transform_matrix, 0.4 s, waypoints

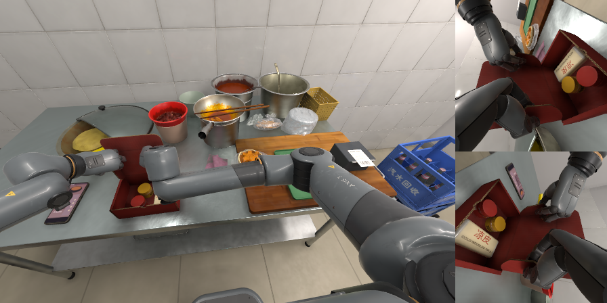R 550 159 163, 59 -25 -77, 39 92 0, 0, tips 17 33 123, 23 47 123, 6 50 122, -14 42 56. L 555 321 160, 60 21 -77, -33 94 0, 0, tips 17 -32 123, 23 -46 123, 6 -46 122, -14 -43 56. Base. Head -8 46. Camera 129 -9 624, 69 -10 -72, -14 -99 0
right matrix: -0.706 0.386 0.593 0.550 0.297 0.923 -0.245 0.159 -0.642 0.003 -0.767 0.163; gripper: 0.000; thumb: 0.017 0.033 0.123; index: 0.023 0.047 0.123; middle: 0.006 0.050 0.122; ring: -0.014 0.042 0.056
left matrix: -0.724 -0.333 0.604 0.555 -0.258 0.943 0.210 0.321 -0.640 -0.004 -0.768 0.160; gripper: 0.000; thumb: 0.017 -0.032 0.123; index: 0.023 -0.046 0.123; middle: 0.006 -0.046 0.122; ring: -0.014 -0.043 0.056
base: 0.000 0.000 0.000
head: -0.138 0.803

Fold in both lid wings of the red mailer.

right matrix: -0.720 0.341 0.605 0.549 0.258 0.940 -0.222 0.155 -0.644 -0.004 -0.765 0.162; thumb: 0.019 0.043 0.120; index: 0.023 0.041 0.121; middle: 0.006 0.048 0.121; ring: -0.013 0.042 0.057
left matrix: -0.736 -0.273 0.619 0.555 -0.208 0.962 0.176 0.323 -0.644 0.001 -0.765 0.162; thumb: 0.018 -0.042 0.120; index: 0.023 -0.040 0.121; middle: 0.006 -0.045 0.121; ring: -0.013 -0.043 0.056
base: 0.000 0.000 -0.001
